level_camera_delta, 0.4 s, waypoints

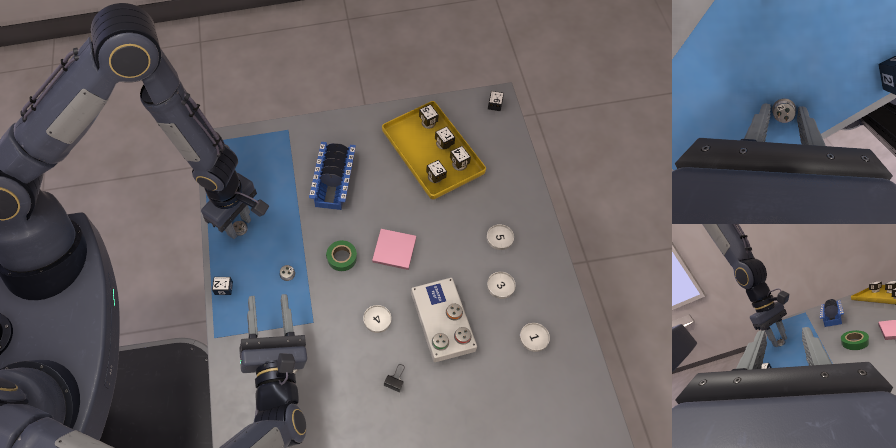R -206 1181 494, -13 0 99, 96 25 13, 48. L -300 1309 728, 0 100 0, -60 0 -80, 36. Base. Camera 1326, -6 87 48, 100 7 0

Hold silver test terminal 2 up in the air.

R500500500500500500501 L500493500500499500482 B500500500
